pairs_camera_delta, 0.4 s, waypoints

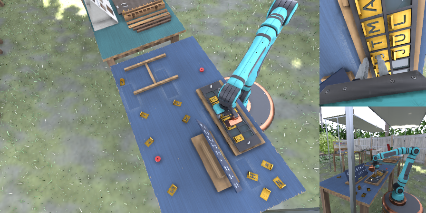R 351 49 1110, 10 48 87, 92 -37 10, 24. Base. Camera 1918, -10 -48 -87

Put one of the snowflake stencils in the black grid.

position x=+21 y=+9 z=-54 rotation rx=+0.7 ry=+3.0 rz=+5.3
